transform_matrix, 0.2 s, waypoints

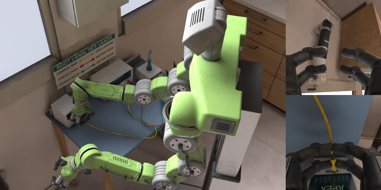R 622 -114 63, 9 4 -99, 40 91 8, 0, tips 19 -7 129, 18 4 128, -18 9 131, -18 -10 131. L 584 251 140, 67 7 -74, -20 97 -9, 24, tips 18 20 130, 18 -20 131, -18 -20 131, -18 20 131. Base. Camera 46 892 1445, 16 -67 -73, -97 -24 0
right matrix: -0.912 0.401 0.091 0.622 0.406 0.913 0.042 -0.114 -0.066 0.076 -0.995 0.063; gripper: 0.000; thumb: 0.019 -0.007 0.129; index: 0.018 0.004 0.128; middle: -0.018 0.009 0.131; ring: -0.018 -0.010 0.131
left matrix: -0.718 -0.204 0.666 0.584 -0.214 0.975 0.068 0.251 -0.663 -0.093 -0.743 0.140; gripper: 0.024; thumb: 0.018 0.020 0.130; index: 0.018 -0.020 0.131; middle: -0.018 -0.020 0.131; ring: -0.018 0.020 0.131
base: 0.000 0.000 0.000

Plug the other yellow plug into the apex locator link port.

right matrix: -0.884 0.467 0.015 0.623 0.467 0.884 0.010 -0.115 -0.008 0.016 -1.000 0.038; thumb: 0.019 0.007 0.119; index: 0.018 -0.016 0.113; middle: -0.018 -0.017 0.111; ring: -0.018 0.017 0.111
left matrix: -0.718 -0.203 0.666 0.584 -0.213 0.975 0.068 0.251 -0.663 -0.094 -0.743 0.140; index: 0.018 -0.019 0.131; middle: -0.018 -0.021 0.131
